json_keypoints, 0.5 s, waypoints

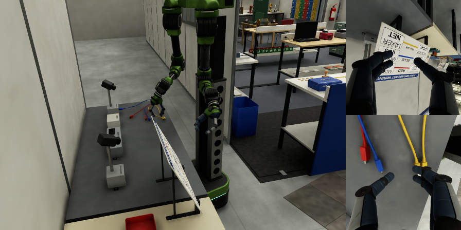R 311 -75 50, 2 4 -100, -99 17 -1, 39, tips 0 -29 146, 12 27 147, -12 28 147. L 346 589 230, 76 31 -57, -37 93 0, 44, tips 0 31 145, 12 -30 146, -12 -30 147. Base. Camera 1042 1612 899, -41 -81 -42, -88 47 -3
{"right": {"points": [309.4, -80.2, 169.8, 340.2, -80.0, 50.2, 282.3, -70.2, 49.7], "thumb": [0.0, -28.5, 145.6], "index": [11.5, 27.1, 146.9], "middle": [-11.5, 27.5, 147.1]}, "left": {"points": [254.9, 551.8, 298.8, 334.3, 618.2, 230.3, 358.1, 558.9, 230.2], "thumb": [0.0, 31.1, 145.5], "index": [11.5, -30.3, 146.2], "middle": [-11.5, -29.6, 146.6]}, "base": [0.0, 0.0, 0.000]}

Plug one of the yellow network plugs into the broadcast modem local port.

{"right": {"points": [311.0, -78.9, 178.9, 341.3, -77.5, 59.1, 282.9, -68.1, 59.0], "thumb": [0.0, -28.6, 145.5], "index": [11.5, 27.5, 146.9], "middle": [-11.5, 28.1, 147.3]}, "left": {"points": [254.6, 551.8, 298.5, 334.1, 618.3, 230.1, 358.0, 558.9, 230.1], "thumb": [0.0, 31.1, 145.4], "index": [11.5, -30.4, 146.1], "middle": [-11.5, -29.7, 146.5]}}
